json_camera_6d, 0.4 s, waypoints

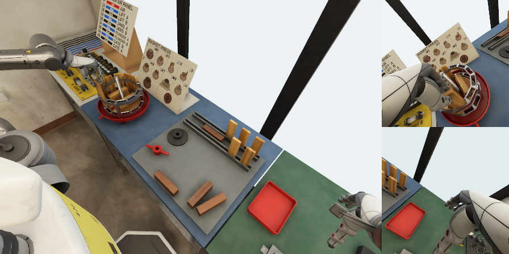R 361 227 447, -3 64 77, 71 -52 47, 104, tips 9 -10 133, 25 112 135, 7 113 135, -11 113 131. L -444 -209 862, -1 64 77, -66 58 -48, 7, tips 16 -37 134, 26 -60 136, 7 -61 135, -11 -47 60. Base. Camera 782, 3 -64 -77
{"right": {"position": [0.361, 0.227, 0.447], "rotation": [-0.699, -0.564, 0.439, 0.714, -0.522, 0.467], "gripper": 0.104, "thumb": [0.009, -0.010, 0.133], "index": [0.025, 0.112, 0.135], "middle": [0.007, 0.113, 0.135], "ring": [-0.011, 0.113, 0.131]}, "left": {"position": [-0.444, -0.209, 0.862], "rotation": [0.753, 0.511, -0.415, -0.658, 0.578, -0.482], "gripper": 0.007, "thumb": [0.016, -0.037, 0.134], "index": [0.026, -0.060, 0.136], "middle": [0.007, -0.061, 0.135], "ring": [-0.011, -0.047, 0.060]}, "base": [0.000, 0.000, 0.000]}

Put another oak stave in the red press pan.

{"right": {"position": [0.361, 0.227, 0.448], "rotation": [-0.699, -0.564, 0.438, 0.714, -0.522, 0.467], "gripper": 0.104, "thumb": [0.009, -0.010, 0.133], "index": [0.025, 0.112, 0.135], "middle": [0.007, 0.113, 0.135], "ring": [-0.011, 0.113, 0.131]}, "left": {"position": [-0.445, -0.173, 0.907], "rotation": [0.753, 0.512, -0.413, -0.658, 0.579, -0.482], "gripper": 0.000, "thumb": [0.015, -0.055, 0.128], "index": [0.023, -0.049, 0.132], "middle": [0.006, -0.053, 0.131], "ring": [-0.011, -0.047, 0.060]}, "base": [0.000, 0.000, 0.000]}
